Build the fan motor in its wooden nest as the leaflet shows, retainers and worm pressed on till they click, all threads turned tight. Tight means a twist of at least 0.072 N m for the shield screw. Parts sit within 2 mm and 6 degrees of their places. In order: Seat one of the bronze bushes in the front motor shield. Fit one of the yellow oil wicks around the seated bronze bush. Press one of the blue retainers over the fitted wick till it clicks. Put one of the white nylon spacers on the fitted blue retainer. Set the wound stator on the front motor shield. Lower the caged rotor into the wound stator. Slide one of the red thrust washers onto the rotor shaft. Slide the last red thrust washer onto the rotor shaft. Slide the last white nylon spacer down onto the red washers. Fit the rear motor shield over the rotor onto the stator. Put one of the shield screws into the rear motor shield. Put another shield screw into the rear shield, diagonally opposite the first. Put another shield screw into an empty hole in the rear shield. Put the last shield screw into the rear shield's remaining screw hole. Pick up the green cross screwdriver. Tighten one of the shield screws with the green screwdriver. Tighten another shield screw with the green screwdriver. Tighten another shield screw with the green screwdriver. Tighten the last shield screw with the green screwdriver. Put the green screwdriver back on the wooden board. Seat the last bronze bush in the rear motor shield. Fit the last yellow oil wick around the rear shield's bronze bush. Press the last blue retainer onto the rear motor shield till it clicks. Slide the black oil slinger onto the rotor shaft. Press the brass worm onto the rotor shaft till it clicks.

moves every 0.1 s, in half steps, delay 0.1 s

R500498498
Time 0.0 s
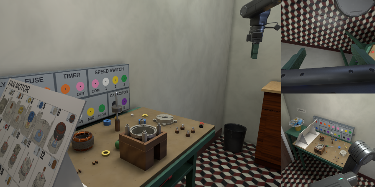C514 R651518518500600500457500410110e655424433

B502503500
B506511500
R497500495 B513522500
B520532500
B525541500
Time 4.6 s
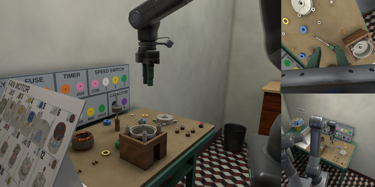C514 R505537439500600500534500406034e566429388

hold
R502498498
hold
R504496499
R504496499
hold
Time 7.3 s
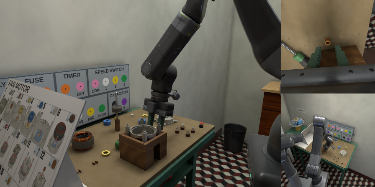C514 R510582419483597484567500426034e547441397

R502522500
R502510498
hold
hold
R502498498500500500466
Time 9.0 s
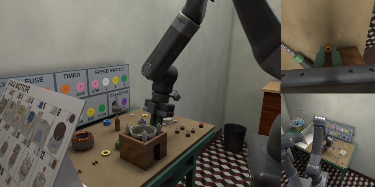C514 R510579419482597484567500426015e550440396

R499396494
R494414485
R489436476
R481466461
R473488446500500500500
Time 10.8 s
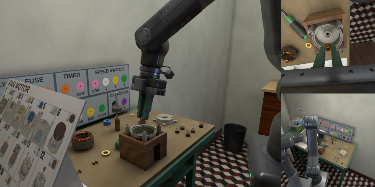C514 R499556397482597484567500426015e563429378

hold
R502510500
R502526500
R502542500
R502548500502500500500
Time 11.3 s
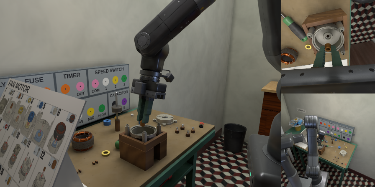C514 R499560398482597484567500426015e561430379

R502542498
R502530498
R502520500
R502514500
R502508500
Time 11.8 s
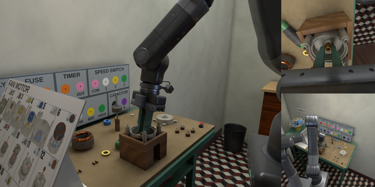C514 R500569398482597484567500426015e553434380

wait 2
R500504500
R500500500500502500510
hold
R500498500500500500500
hold
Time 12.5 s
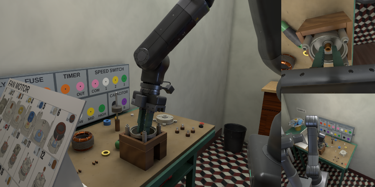C514 R500569398482597484567501426025e553434380

R502498500502500498500
R504494501510500489500
R504490501517500480500
R504488501521500477500
R504488503521500479500
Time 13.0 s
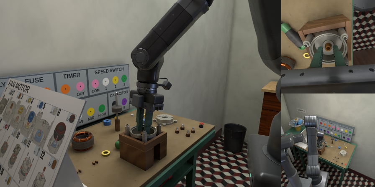C514 R500568398492599493567500426025e553434378

R504492503514500488500
hold
hold
R502498500500500500483
hold
hold
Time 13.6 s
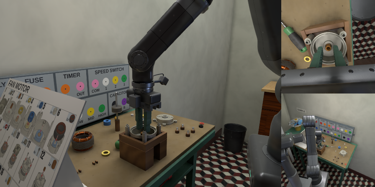C514 R500567398500600501567501426025e551434375

hold
hold
hold
R502500500
R502506500
R502512498
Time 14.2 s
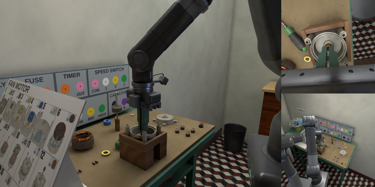C514 R500567398500600501567501426005e551434375

R502516498
R502516500
R502520500
R502524500
R502526500
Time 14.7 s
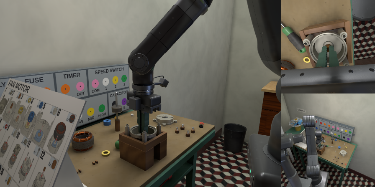C514 R500568398499600501567501426005e550435375

hold
hold
R502502500
R500484500
R496456501
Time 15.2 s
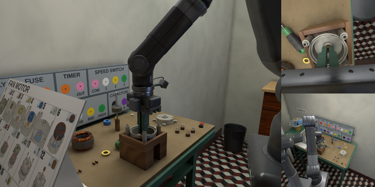C514 R500569398500600501567500426005e549436375

R490436503500502500500
R471446504500510500500
R449466505500520500540
R424486508500528500540
R410498512500534500540
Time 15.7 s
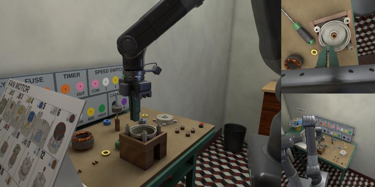C514 R491557399500600501559500419006e553433375

R410510512500536500532
R420520510500534502500
R438536508500524502500
R457550506500514502500
R473566504
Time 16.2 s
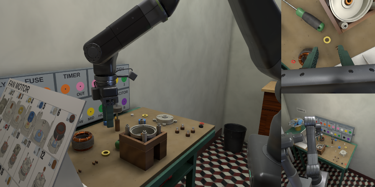C514 R470563402500600500535500406047e538444377

R488574502
R498562500
R502540500
R502518500
R502504500
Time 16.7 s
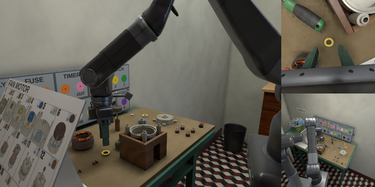C514 R467579402500600500534500406047e527453378

hold
hold
R504508499
R504522499
R506536499
R506542499
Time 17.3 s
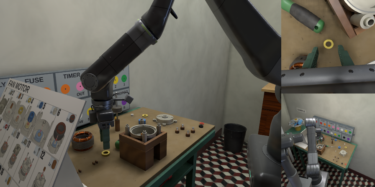C514 R468582402500600500534500406047e526454378

R504536499
R502526500
R502512500
hold
hold
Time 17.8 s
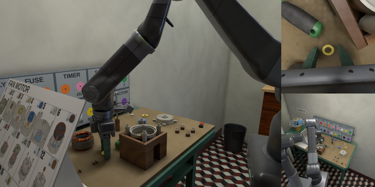C514 R468589402500600500534500406047e522459378

R502498500500500500460
R502498500500500500460
R502498500500500500460
R502498500500500500460
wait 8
R502482500
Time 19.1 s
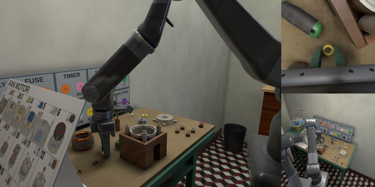C514 R468589402500600500534500406028e522459378

R502462500
R504436501
R506416501
R512400500
R523400497
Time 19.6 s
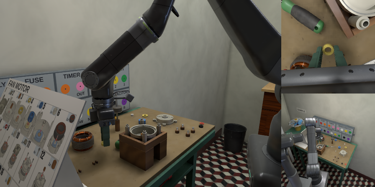C514 R468577402500600500534500406028e529452378

R537416495
R545438496
R543462496
R539480495
R551492495
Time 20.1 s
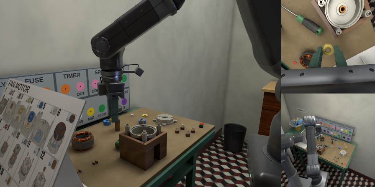C514 R477558401500600500534500406028e544439376

R568496493
R582498491
R584500491
R566504493
R541508495
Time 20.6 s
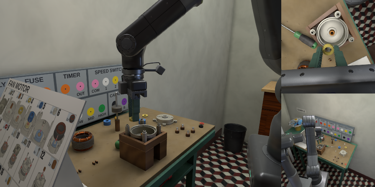C514 R495557399500600500534501406028e555432374

R520506499
hold
hold
R500500500
R500502498
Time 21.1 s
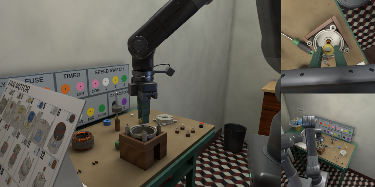C514 R500558398500600500534500406028e558431374

R500516498498500500500
R500530498
R500542500
R502544498
R504534499
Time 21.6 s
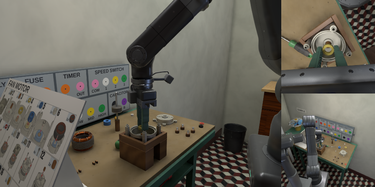C514 R500565398500600499534499406028e553433375

R502520500
R502510500
hold
hold
hold
R502504500
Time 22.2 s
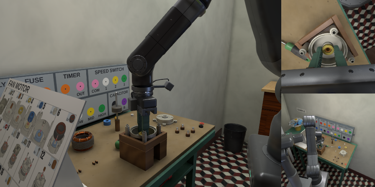C514 R500570398500600499534499406028e549436375

R502510500
hold
hold
hold
R502502500500500500510
hold
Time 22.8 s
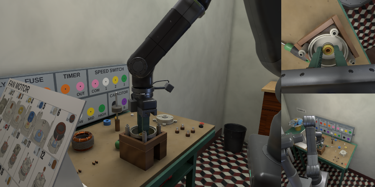C514 R500571398500600500534500406028e548436375

hold
hold
hold
hold
R502482500
R502464500
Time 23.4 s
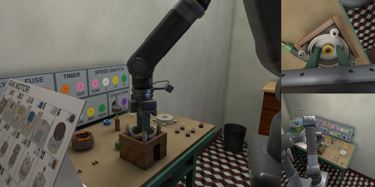C514 R500571398500600500534499406038e548437376

R501446506
R502440514
R501452536
R502470559500500500516
R501488581
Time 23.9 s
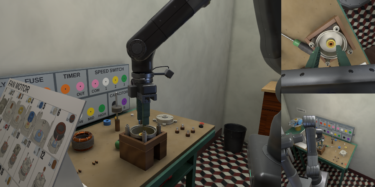C514 R500559402500600500534500406038e556432376

R501498595
R502508603
R502516603
R503526599
R501534595
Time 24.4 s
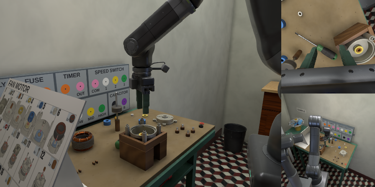C514 R500559427500600499534499406054e553435389

R502540593
R502542593
R502544593
R502544591
R501540583
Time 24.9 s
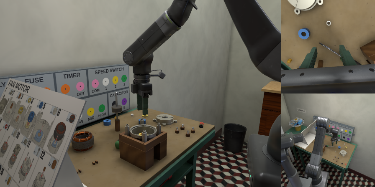C514 R500570452500600499534499406054e545446405

R502534573
R501526555
R501516534
R502506516
hold
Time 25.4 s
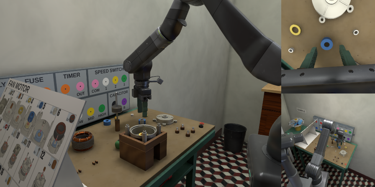C514 R500579470500600499534499406054e541456417

hold
hold
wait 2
R501498496
hold
R501498496
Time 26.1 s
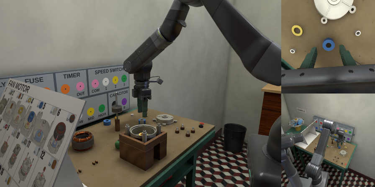C514 R500579470500600500534500406054e541456418

hold
hold
R500508498
R500520498
R500530498
R501536496
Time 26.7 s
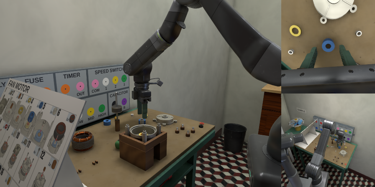C514 R500582470500600500534500406054e540457418

R501530496
R500520498
R502508500
hold
hold
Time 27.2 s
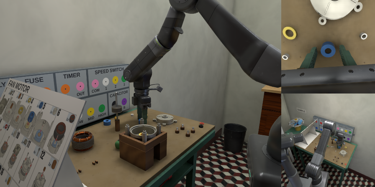C514 R500588470500600500534499406054e538461420

R500498498502500500460
R500498498502500500460
R500498498500500500460
R502498498500500500460
R502498498500500500490
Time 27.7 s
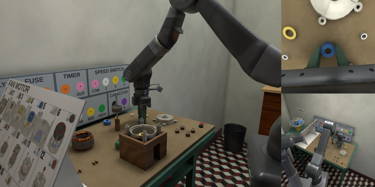C514 R500588470500600500534500406034e537461420

R500498498500500500490
R500498500500500500490
hold
hold
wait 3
R501482496
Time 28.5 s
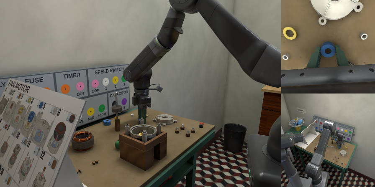C514 R500588470500600500534500406034e537461420

R501464490
R502450472
R503444450
R502444426
R500446409
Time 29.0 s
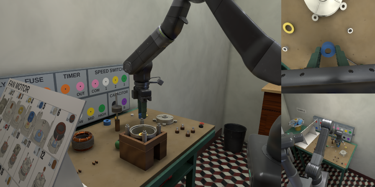C514 R500577463500600500534500406034e541454414

R501448401
R503448402
R503448404
R501448403
R500452407
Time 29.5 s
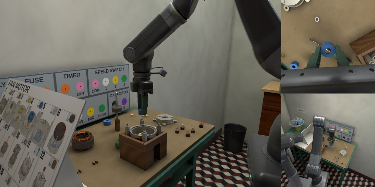C514 R500564437500600500534500406034e549440396

R503458418
R502470436
R501482450
R501492446
R503496432
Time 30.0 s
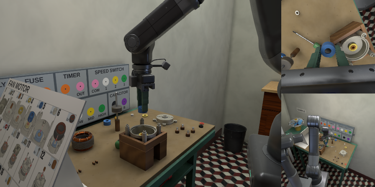C514 R500556418500600500534500406034e556433384

R503498418500500502500
R503500414
R503504432
R502508458
R500508482
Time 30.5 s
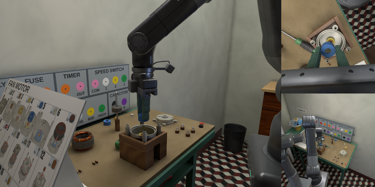C514 R500556399500600500534500406034e559430375

hold
hold
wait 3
R504498503
hold
hold
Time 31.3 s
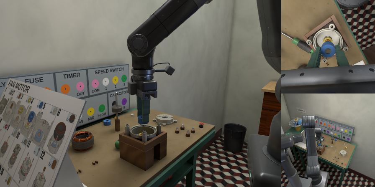C514 R500557398500600500534500406034e559431374

hold
R502516500
R500534500
R500544500
R502544498
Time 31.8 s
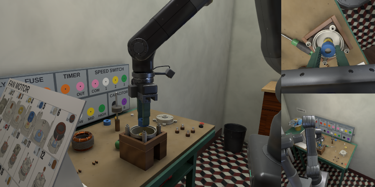C514 R500561398500600500534500406034e556432374

R504534499
R502522500
R502510500
hold
hold
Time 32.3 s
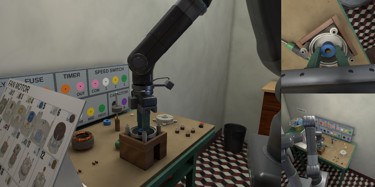C514 R500569398500600500534500406034e550435375

hold
R500504500
R500512500
R502514500
R502514500
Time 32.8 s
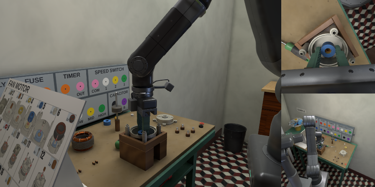C514 R500571398500600500534500406034e549436375

R502514500
R502518500
R502520500
hold
hold
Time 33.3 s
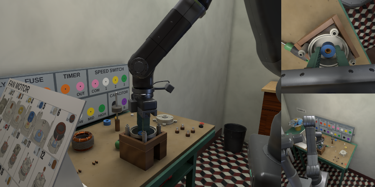C514 R500571398499600500534500406034e548436375

hold
R504508501
R504502501500500498510
R504500501
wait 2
R502496500
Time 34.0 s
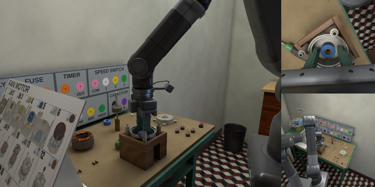C514 R500571398500600500534500406044e548437375

R502488500
R502478500
R502476500
R502478500
R502486498
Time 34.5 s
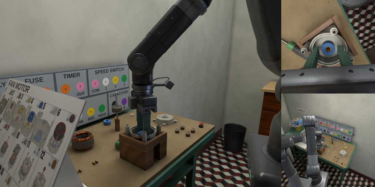C514 R500568398500600500534500406044e550435375

hold
hold
R502500500500500500475
hold
hold
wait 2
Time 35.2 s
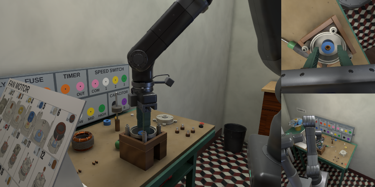C514 R500566398500600500534500406044e552434375

hold
R502500500
R502506500
R502514500
R502518500
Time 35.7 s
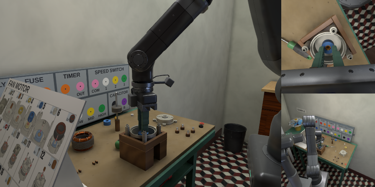C514 R500567398500600500534500406019e551434375

R502518500
R502520500
R502526500
R502528500
R502526500
